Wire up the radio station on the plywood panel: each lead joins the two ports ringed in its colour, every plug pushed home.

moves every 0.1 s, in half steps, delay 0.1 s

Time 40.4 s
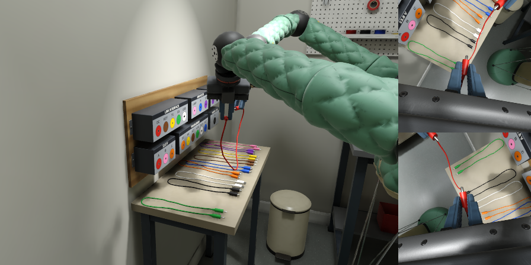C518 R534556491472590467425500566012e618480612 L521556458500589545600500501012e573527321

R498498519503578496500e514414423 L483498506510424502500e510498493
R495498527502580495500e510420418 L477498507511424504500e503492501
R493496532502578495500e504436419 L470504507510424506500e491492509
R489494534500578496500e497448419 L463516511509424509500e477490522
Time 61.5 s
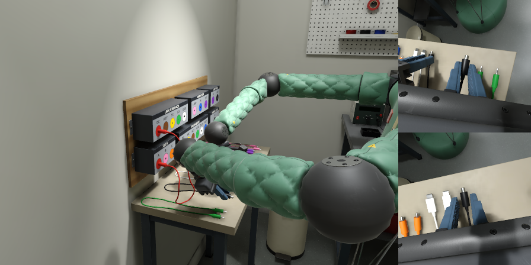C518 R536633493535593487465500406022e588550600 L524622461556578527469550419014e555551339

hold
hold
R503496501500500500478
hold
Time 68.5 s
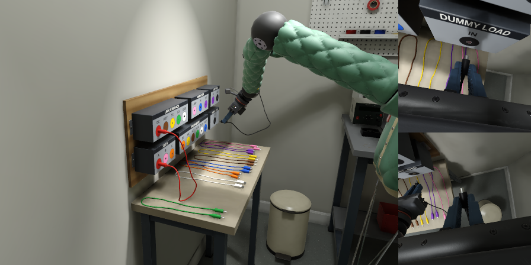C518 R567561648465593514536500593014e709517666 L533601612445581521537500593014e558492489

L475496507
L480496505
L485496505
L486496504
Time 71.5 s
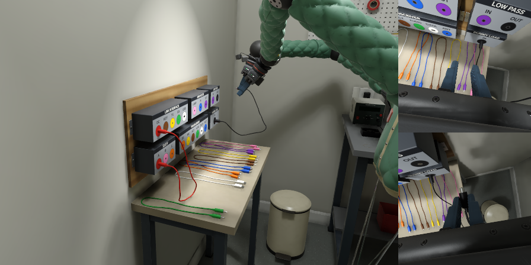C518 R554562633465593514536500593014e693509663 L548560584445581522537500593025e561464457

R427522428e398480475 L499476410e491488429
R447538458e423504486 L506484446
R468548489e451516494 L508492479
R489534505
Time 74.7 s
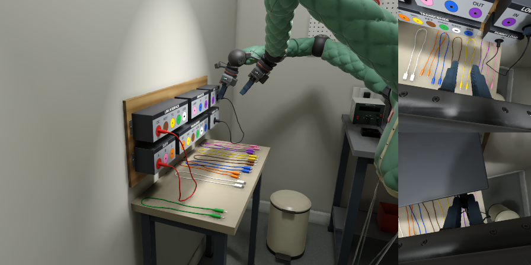C518 R528573623466593513536500593014e665505656 L548556566445581521537500593025e560459440

hold
hold
hold
hold
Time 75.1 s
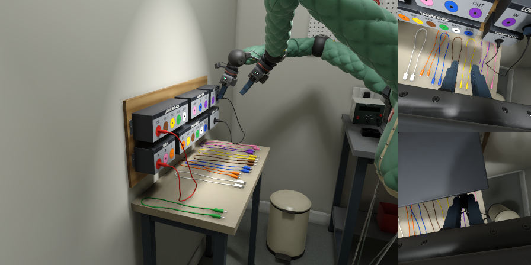C518 R528573623466593513536500593014e665505656 L548556566445581521537500593025e560459440

R496498500
R501498497502500504511
R503498496
hold
hold
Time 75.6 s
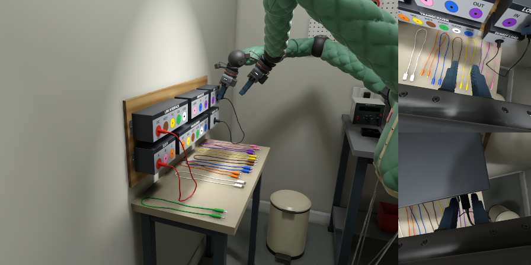C518 R528573623466593514536500593025e666505657 L547556566445581521536500593025e560459440

R506488495 L506494495
R514466491 L515496491501510502500
R523444487500496500500 L528496485500524500500
R542434476500480500500 L542496476501542497500
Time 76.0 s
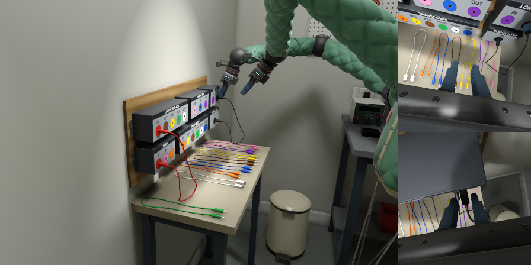C518 R530569622465593514536500593025e667505657 L550556565446581524541500591025e561458438

R559438461500460500500e548502513 L550498465499558498500e467532425
R575456443500442500500e557512517 L546500452496570497500e461544403
R580472425499434498500e552522517 L535498444495574494500e455556391
R576484418499432498500e541526516 L522498439493572494500e455566391
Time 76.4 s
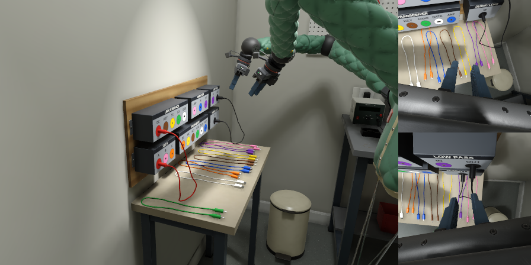C518 R544558613462593502504500600025e679504660 L559556557463582543577501564025e556463421

R572490413499430498500e530524512 L511500435493570494500e458574396
R568492410499432498500e519518509 L507500435491568495500
R565494408499432498500 L504498434489566496500
R561494405499430498500 L502498428488568499500
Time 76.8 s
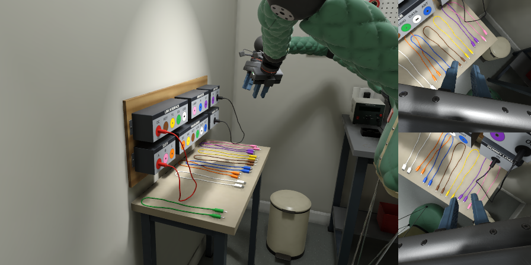C518 R559556595467593484455499589025e688508663 L562556544490586550598500518025e549476397

R556496403499428498500 L496498427488570499500
R550498399499426498500e463502496 L491500425489572501500
R540500402501424497500e447496492 L487504425490572502500
R533510405501422497500e430500488 L486514423489574505500
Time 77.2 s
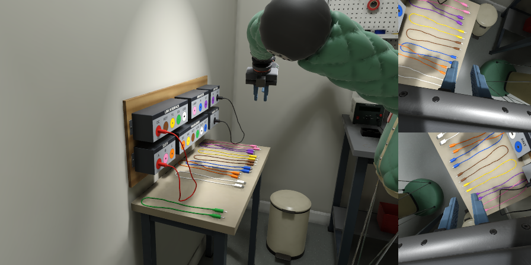C518 R569556577478593471420500560025e687510663 L561556530512589543596500473025e544494381

R520528411499422498500e415508485 L483532426489574505500
R506544418500422500506e399512479 L480552430490574507506
R491560429502424499500e389520475 L477572433493572508500
R482572433504422500516e379526468 L475588437494572507513
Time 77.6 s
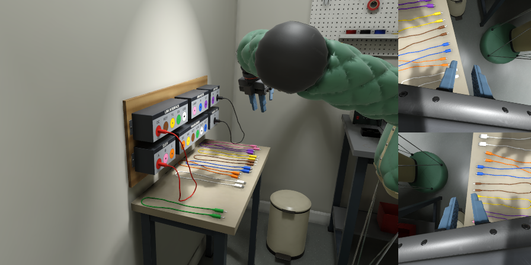C518 R574564557501594465400500498030e671510660 L557565513528593523563500422031e541507374

R477582442505426502500e381532463 L475602441495570509500
R476590449508428503511e384536460 L477610447496570511510
R478596457510430506500e395540459 L480614457497566512500
R480598467511432508508e406542460 L480616467499564512508e482556524
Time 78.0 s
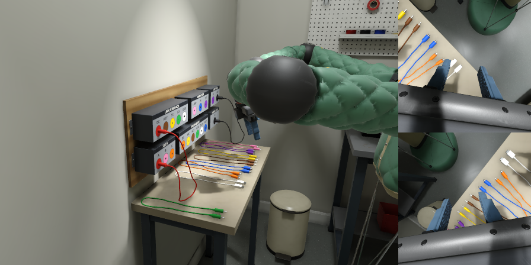C518 R568582545517595475416500446052e648516652 L551588501530595505516500401051e538520373

R484600479509434509500e421548464 L481618478501562511500e481554529
R484600490505436506500e433552470 L481616491501560506500e480556538
R480598500500444500500e443560474 L477612502497552499500e477560550
R476584509494460492500e454560477 L470594512496538491500e477556559
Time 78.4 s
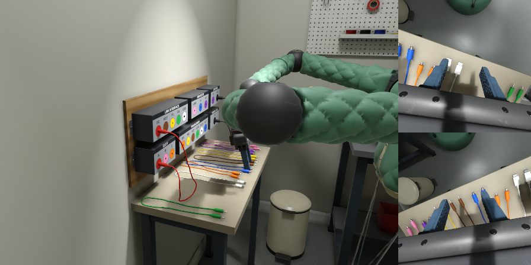C518 R564605541521597489452501412060e631525645 L547614497524597493470500405059e535531377

R471554514490480483500 L466558516492518484500
R475526512491494480500 L469530514491506480500
R487506506 L484508508
hold
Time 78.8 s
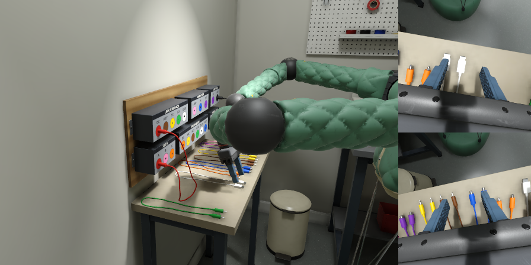C518 R558616543533593487464500407060e624534641 L540626499533593484458500409059e531539386

hold
hold
hold
hold
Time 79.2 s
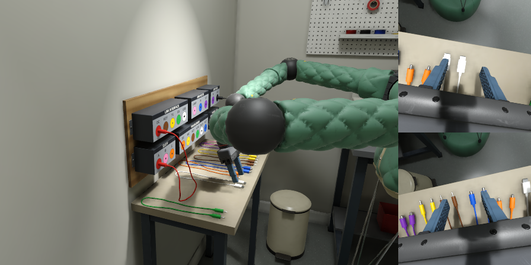C518 R558616543534593487464500407060e624535640 L540626499534593484458500409059e531540387

R499500503 L499498503
R501500502
hold
hold
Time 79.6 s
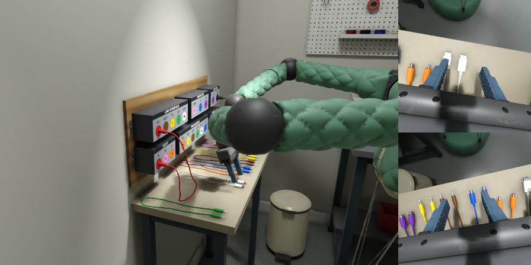C518 R558616544534593487464500407060e624535641 L539626500534593484458500409059e531540387

hold
L503498501500500500463
hold
hold
hold
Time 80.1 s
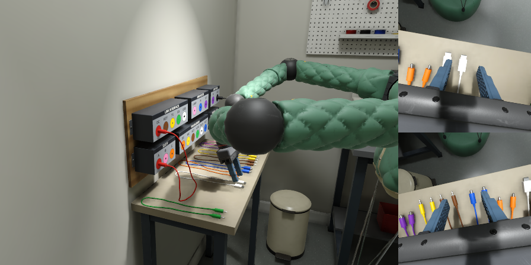C518 R558616544534593487464500407060e624535641 L539626500534593484458500409036e531540388

L502496499
hold
L502500499500498500500
L502512499500496500500
L502522499500494500500
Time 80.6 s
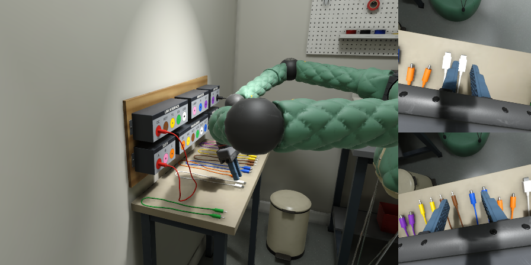C518 R558616544534593487464500407060e624535641 L539626500534593484459500409022e531540387

L503526501500494500500
L503526501500496500500
L501524502
L501518502
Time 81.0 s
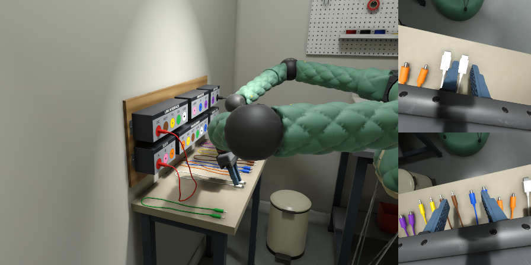C518 R558616544534593487464500407060e624535641 L539632500535592486462500407022e531543388

L503508501
hold
L502498499500500500478
hold
hold
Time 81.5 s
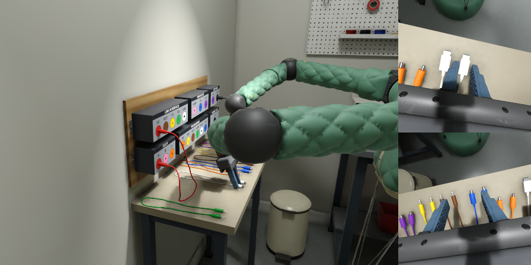C518 R558616544534593487464500407060e624535641 L539635500535592485462500407022e531545388

hold
hold
hold
hold
hold
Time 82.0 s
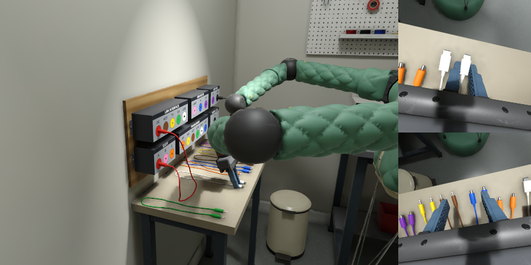C518 R558616544534593487464500407060e624535641 L539635500535592485462500407016e531545388

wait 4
L504496498
hold
hold
R502510499497502495500e491508495 L499468494507498501500e503490488
R499524494497502488500e478528486 L496442482515498499500e512478459
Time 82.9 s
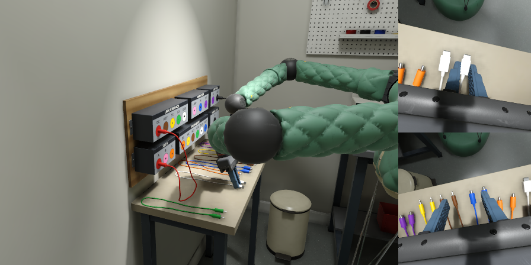C518 R558616544534593487464500407060e624535641 L539635500535592485462500407016e531545388

R492528473495502485500e460540470 L487442458531498496500e527486408
R483526450494504483500 L476460434547498491500e547516365
R470518428492504484500 L472474427552496489500e558540356
R461514408492502484500 L476484434550496488500e559544377
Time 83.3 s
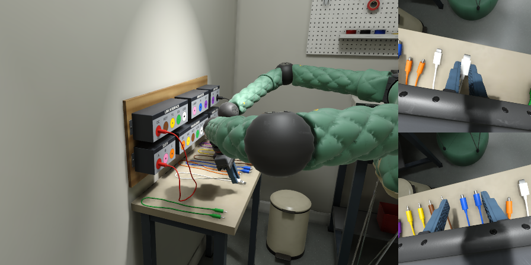C518 R555622536545588482462500408060e617540635 L535624490538592511465526410016e538542367

R457512399493502486500 L482488453538496491500
R457508403496502491500 L492490479524498495500
R463506418497502493500e435530422 L499492498513498499500
R471502434e450522435
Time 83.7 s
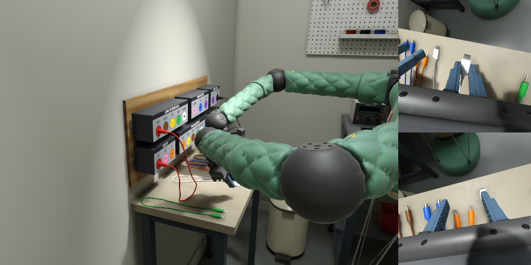C518 R546625515553582478460501408060e602547620 L532622481543584534468549419016e549549346

R484498461497502499500e470518459
R497498484e483512477
hold
hold
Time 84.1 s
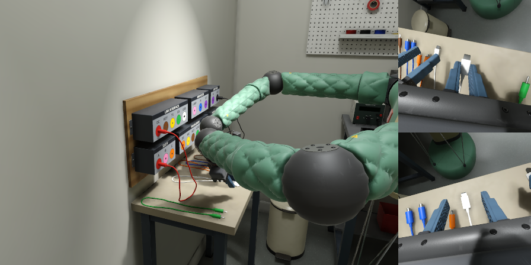C518 R543626508554581476460500409060e596549612 L532623481542583535469550419016e550549345

hold
R503498501
hold
R505496502 L504498503
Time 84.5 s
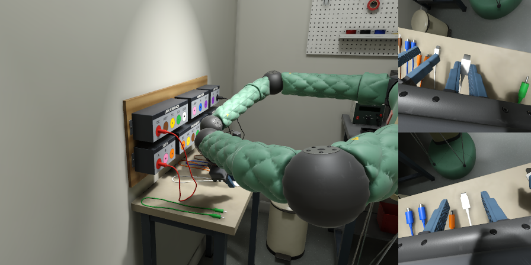C518 R543626508554581476460500409060e596549612 L532622481542583535469550419016e550550345

hold
hold
hold
R502498499500500500466
hold
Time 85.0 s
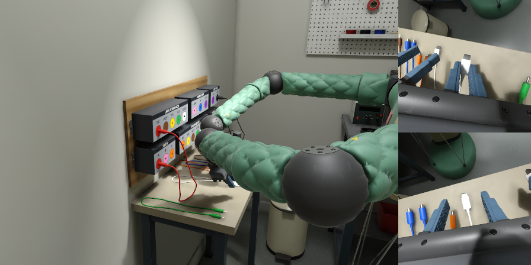C518 R543625508554581476459500409060e596549612 L532622482542583535469550419016e550550345

hold
hold
R503500501500498500500
R503512501500496500500
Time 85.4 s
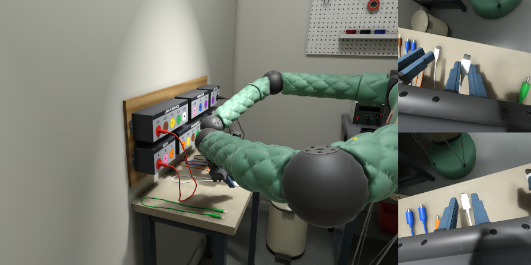C518 R543626508554581476459500409026e596549612 L532622482542583535469550419016e550550345

R503522501500494500500
R504526503500494500500 L503498501
R502526504
R501522506
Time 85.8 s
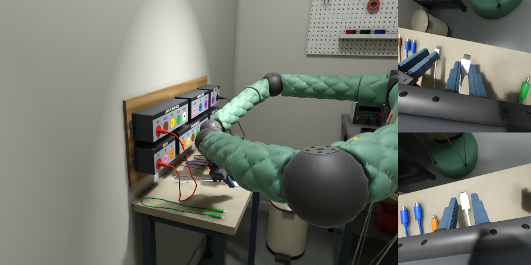C518 R543630508555581478463500407026e595552611 L532622482542583535469550419016e550550345

R501518506
hold
hold
R501496502501498502474
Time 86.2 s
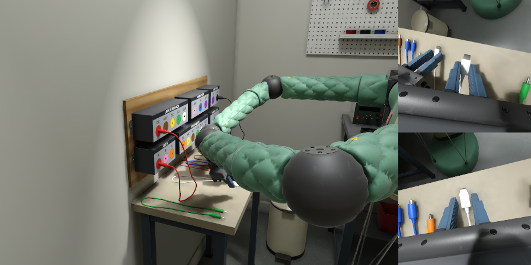C518 R543634509555581478463500407026e595554611 L532622482542583535469550419016e550550345

hold
R503498501500500500500
hold
hold
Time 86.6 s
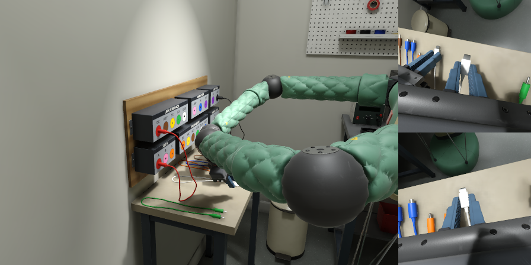C518 R543634509555581479464500407016e595554610 L532622482542583535469550419016e550550345

hold
R503472501503500512500 L503488501502498504500
R503440501508500523500e504446509 L502474499503496507500
R503404505511500528500e511414515 L500450496504496509500
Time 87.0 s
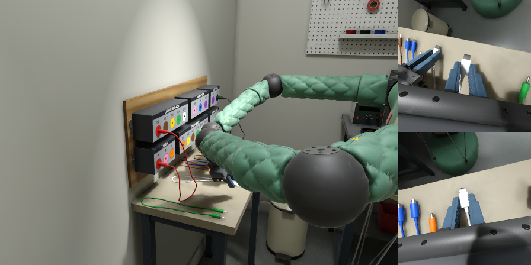C518 R542631509550584480464500407016e595552611 L532621482541584536469550419016e550550345

R503388512511500528500 L494430492502496508500
R501380522508500523500 L487412486497496508500
R502378528508500516500e523428516 L484400485492496506500e502462499
R502378528504506509500e524432513 L483396483486494504500e497452508
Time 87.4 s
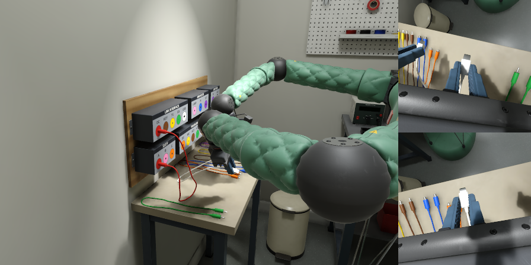C518 R543607512534593487464500407016e600533617 L530605479534586537469548418016e553545341

R503378525503514505500e527438514 L485392483478488501500e492450517
R502378519501530502500e527444514 L490386489473474495500e490446525
R503372512499546498500e531442514 L496376497470460488500e486440531
R505380502498556496500e530448512 L505380506470450483500e486438535
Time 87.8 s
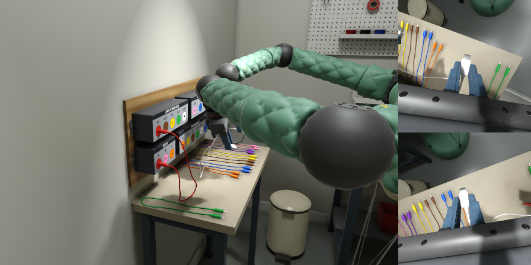C518 R542581517528595483448500414016e608517622 L527582476531591527483534408016e553533342

R504388498496564497500e535448512 L510386513469440481500e487438537
R504406498496572497500e539452517 L512402516471434481500e490444536
R505432502495572498500e541464521 L514428520476432482500e495458527
R507458506494576496500e545472525 L515456526480426485500e497466517
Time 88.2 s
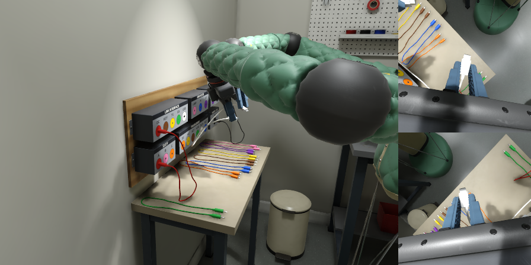C518 R543560516518594470414500449016e617504626 L528560479533592522529512405016e552519347

R510482513493576499500e549476530 L517480532486424489500e501476511
R513494518494574501500e552478531 L521494534494426492500e504484503
R516496524494576501500e556474529 L520496537499426494500e505486497
R515496528494576501500e558466524 L520496537502424495500e507484497
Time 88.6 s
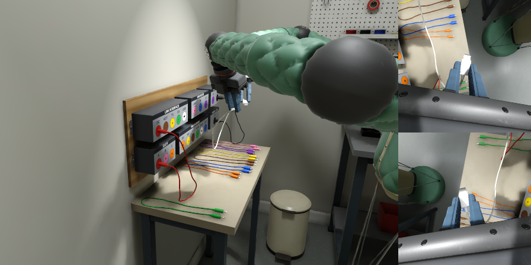C518 R545556519499592460400500503016e630496633 L531556485526591532576501435016e554512348

R516496530494576501500e558458515 L520496537504424498500e508480498
R515496533495576503500e556450507 L516498534502424499500e507472506
R514498535495576504500e554442497 L513498532500422500500e505464515
R511498541494578505500e551436487 L506496532500422500500e500452529
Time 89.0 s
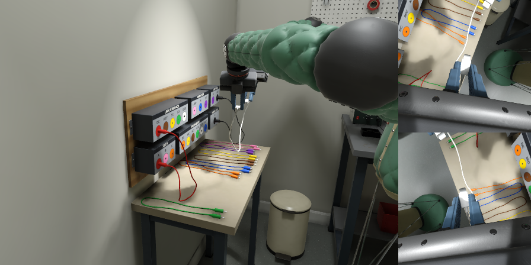C518 R547556526475590464418500557016e644485637 L534556493506590542599500486016e557507346

R507498548494576507500e546436481 L500496533498424501500e496446544
R503496558495574509500e541436474 L491498537497426499500e491440560
R500500566495574509500 L484498541497426499500e487436575
R495506573496578511500e513474485 L477498544495422498500e485432591
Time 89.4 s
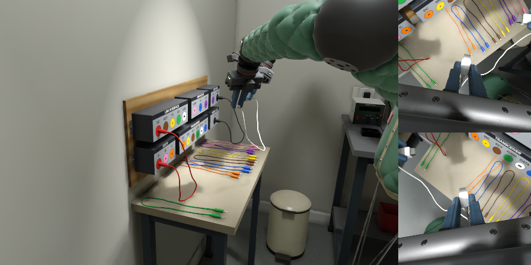C518 R548556537454586480461500592016e657471634 L533556501483591538591499541016e557495353

R491518575499578512500e485522511 L469500543495422498500e483438601
R480534576501578511500e459538511 L457504545496422497500e482446608
R467546571502572508500 L448506544499428498500e482456608
R452566553503554505500 L436510539500448500500e479480592
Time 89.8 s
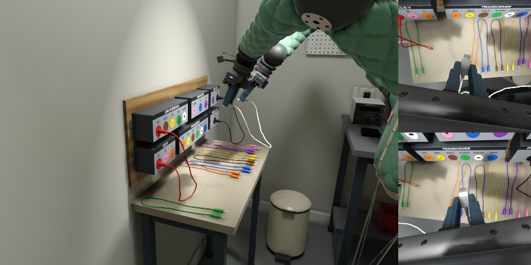C518 R544562553444582509516501599016e658470633 L525557510468592521554500584016e555481372

R443582534502532504500 L432514530500470500500e474504572
R437592525 L436518524e474518552
R437596525502504499500 L442520523
R439596524 L450526521501500502500
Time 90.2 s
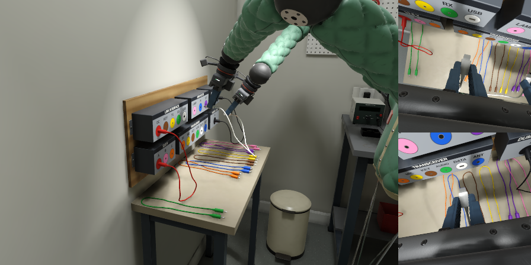C518 R531580561445581521536500593016e642476629 L510561517465593514536500593016e551478387

R440594524 L456532519
R454572519e447588514 L467542514
R468552513e464598528 L480544509
R486524507e481568520 L493526503
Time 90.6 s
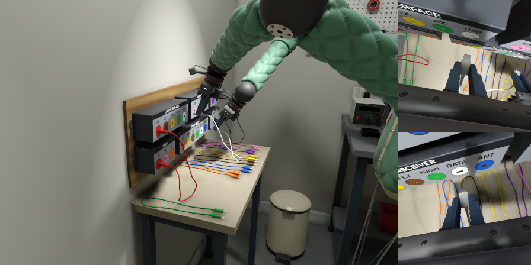C518 R519598566446581522537500593016e630491630 L501570520465593514536500593016e546484393

L500504500
R504494498
L504496498
hold
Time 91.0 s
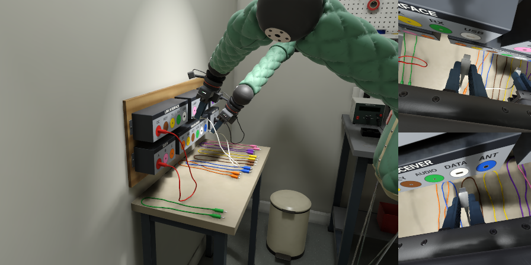C518 R517600566445581521536500593016e629498633 L500572521464592514536500593016e545485393

hold
R500500500 L500498500
R501500497 L499498498
R501498497
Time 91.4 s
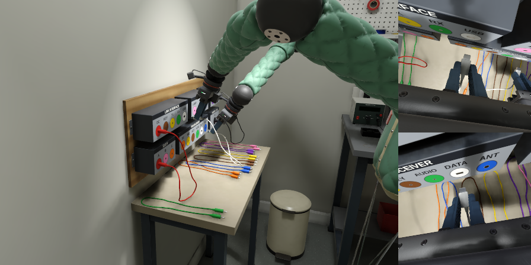C518 R517601566445581521536500593016e628498633 L500573521465592514536500593016e545486394

hold
hold
hold
hold
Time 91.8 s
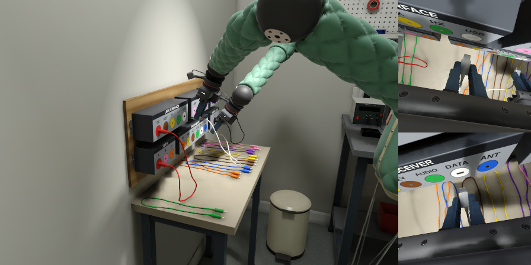C518 R517601566445581521536500593016e628499633 L499573520464592514536500593016e545486393

hold
hold
hold
hold
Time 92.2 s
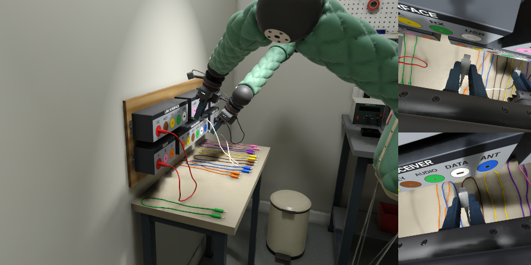C518 R517601566445581521536500593016e628499633 L499573520465592514536500593016e545486393

R491496504
R479494512
R475496512
R476496511
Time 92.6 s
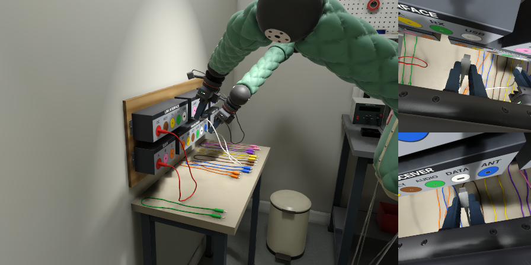C518 R514600568446581521536500593016e628499633 L499573520464592514536500593016e545486393

R481496507e483510492
R485496505e483510492
R486496504e483510492
R487496506e486510493
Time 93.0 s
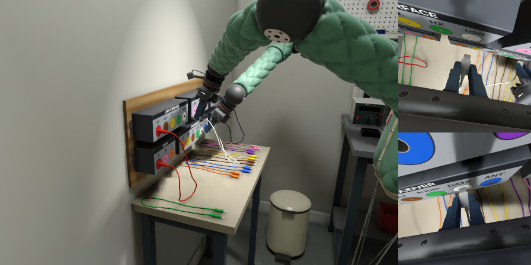C518 R510601569446581521536500593016e626500632 L499573520464592514536500593016e545486393

R484496508499500503500e486512493
R482496509
R482496509
hold
